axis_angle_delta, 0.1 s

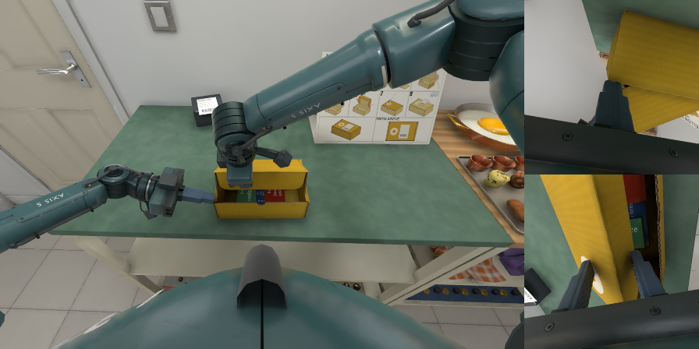R 460 43 134, 39 0 -92, -92 -1 -39, 46. L 419 129 89, -1 -95 -30, 100 -1 0, 0. Base. Head 0 48. Camera 107 0 521, 67 0 -74, 0 -100 0

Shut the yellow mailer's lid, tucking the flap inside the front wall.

right position: -0.6 -0.1 -1.3; rotation: -0.01 -1.00 -0.01 4.3; gripper: 4.8
left position: 0.0 0.0 -0.2; rotation: 0.68 0.73 0.05 0.4
base: 0.0 0.0 0.0
head: -0.1 -0.1
